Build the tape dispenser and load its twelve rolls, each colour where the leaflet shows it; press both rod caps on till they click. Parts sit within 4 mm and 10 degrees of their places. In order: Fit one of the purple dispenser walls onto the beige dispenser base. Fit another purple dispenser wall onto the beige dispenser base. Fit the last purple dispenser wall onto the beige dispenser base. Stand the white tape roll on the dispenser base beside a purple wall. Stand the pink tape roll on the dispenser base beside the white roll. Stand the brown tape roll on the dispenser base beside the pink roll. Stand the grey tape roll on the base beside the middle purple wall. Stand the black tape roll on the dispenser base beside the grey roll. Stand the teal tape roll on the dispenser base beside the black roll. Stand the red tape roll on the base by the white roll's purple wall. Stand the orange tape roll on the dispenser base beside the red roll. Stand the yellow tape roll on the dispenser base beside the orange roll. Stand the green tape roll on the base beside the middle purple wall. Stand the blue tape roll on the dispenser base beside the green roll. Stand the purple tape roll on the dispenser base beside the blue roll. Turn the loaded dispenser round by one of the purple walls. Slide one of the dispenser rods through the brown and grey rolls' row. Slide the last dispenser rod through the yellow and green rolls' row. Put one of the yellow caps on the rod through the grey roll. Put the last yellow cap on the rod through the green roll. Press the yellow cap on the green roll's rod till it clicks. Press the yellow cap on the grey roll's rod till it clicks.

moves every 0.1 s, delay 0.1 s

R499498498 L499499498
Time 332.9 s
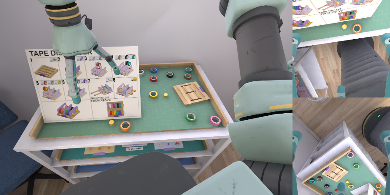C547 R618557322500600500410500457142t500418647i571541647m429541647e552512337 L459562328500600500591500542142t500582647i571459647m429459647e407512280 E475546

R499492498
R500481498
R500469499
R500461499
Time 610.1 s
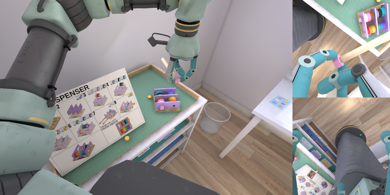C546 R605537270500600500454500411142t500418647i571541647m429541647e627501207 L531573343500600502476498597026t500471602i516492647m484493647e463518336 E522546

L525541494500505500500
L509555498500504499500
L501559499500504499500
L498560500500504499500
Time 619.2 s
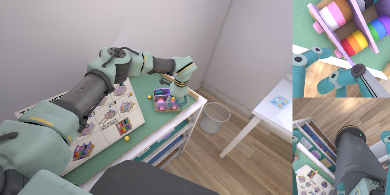C546 R605537270500600500454500411142t500418647i571541647m429541647e626501207 L536633373500599512497488599041t500471602i525486646m475486647e472555342 E522546

L459460480497495499500
L452462478498494500500
L452463477498494500500
L452463476497494500500
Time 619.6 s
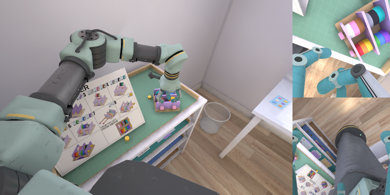C546 R605536270500600500454500411142t500418647i571541647m429541647e627501207 L521618365500599510490490599041t500471602i525486646m475486647e453545344 E522546

L452463477497494500500
L452463477497494500500
L451463477498494500500
L451463477497494500500
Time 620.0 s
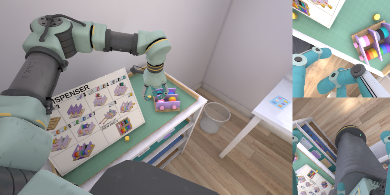C546 R605537270500600500454500411142t500418647i571541647m429541647e627501207 L503605357500600507483493598041t500471602i525486646m475486647e434536341 E522546

L451463477497494500500
L452462477497494500500
L452462477498494500500
L453463477498494500500
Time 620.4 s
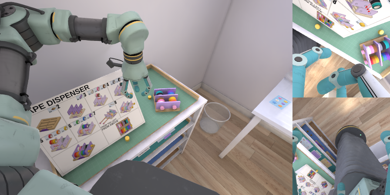C546 R605536270500600500454500411142t500418647i571541647m429541647e627501207 L485591348500600505475496597041t500471602i525486646m475486647e416530334 E522546

L453463477498494500500
L452463477498494500500
L452463477497494500500
L453464477497494500500
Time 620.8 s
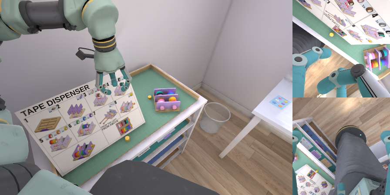C546 R605536270500600500454500411142t500418647i571541647m429541647e627501207 L468578340501600503467498595041t500471602i525486646m475486647e399526323 E522546

L456465478498494501500
L462470482498495501500
L471477486
L483486492499498500500
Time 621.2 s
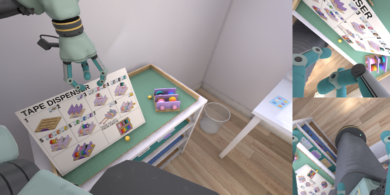C546 R605536270500600500454500411142t500418647i571541647m429541647e627501207 L453567333501600500462500592041t500471602i525486646m475486647e388525313 E522546

hold
hold
hold
hold
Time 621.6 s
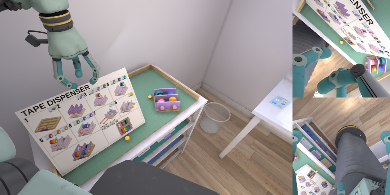C546 R605537270500600500454500411142t500418647i571541647m429541647e627501207 L452565332501600500461501592041t500471602i525486646m475486647e387525312 E522546

L500499498
hold
B500499501
B500497505
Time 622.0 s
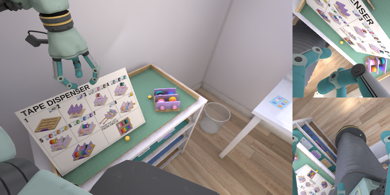C546 R605536270500600500454500411142t500418647i571541647m429541647e627501207 L452565332501600500461501592041t500471602i525486646m475486647e387525312 E522546

B500493512
B501489518
B502486524
B502483530
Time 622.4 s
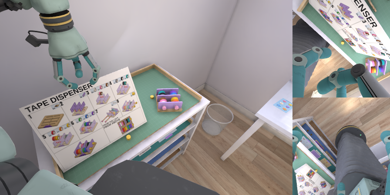C546 R605536270500600500454500411142t500418647i571541647m429541647e628501207 L452565332501600500461501592041t500471602i525486646m475486647e387525312 E522546

B502479536
B503475542
B503472547
B504470552
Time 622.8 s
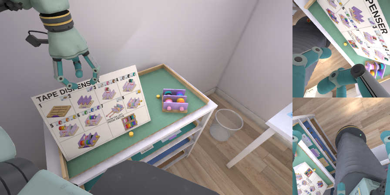C546 R605536270500600500454500411142t500418647i571541647m429541647e628501207 L452565332501600500461501592041t500471602i525486646m475486647e387525312 E522546

B504467557
B505464562
B505461566
B506459570
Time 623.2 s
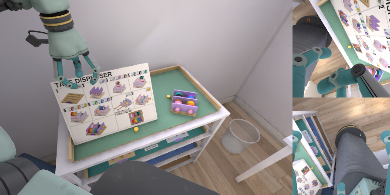C546 R605536270500600500454500411142t500418647i571541647m429541647e628501207 L452565332501600500461501592041t500471602i525486646m475486647e387525312 E522546

B506457574
B506455577
B507453580
B507452582
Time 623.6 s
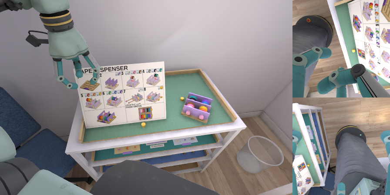C546 R605536270500600500454500411142t500418647i571541647m429541647e627501208 L452565333501600500461501592041t500471602i525486646m475486647e387525313 E522546

B508451584
B508450586
B508449587
B508449588
